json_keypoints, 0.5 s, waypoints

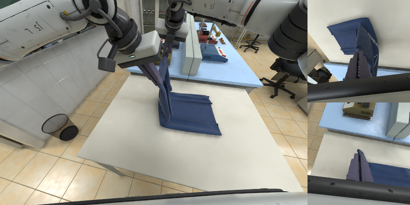R 710 -100 1096, 50 2 -87, -17 -98 -12, 5. L 460 -37 1101, 25 -45 -86, 36 87 -35, 3. Base. Head -3 48. Camera 149 -4 1332, 67 -4 -74, -5 -100 0
{"right": {"points": [650.6, -102.4, 1199.5, 712.5, -88.2, 1097.0, 708.3, -112.3, 1094.0]}, "left": {"points": [430.4, 16.0, 1203.8, 464.5, -27.4, 1096.6, 456.3, -47.5, 1104.6]}, "base": [0.0, 0.0, 0.000], "head": [-0.054, 0.838]}

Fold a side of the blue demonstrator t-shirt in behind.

{"right": {"points": [637.9, -163.0, 1199.1, 700.9, -155.1, 1096.7, 694.7, -177.4, 1093.8]}, "left": {"points": [430.5, -24.5, 1204.5, 460.1, -71.2, 1097.4, 450.1, -90.0, 1105.3]}, "base": [0.0, 0.1, 0.091], "head": [-0.060, 0.838]}
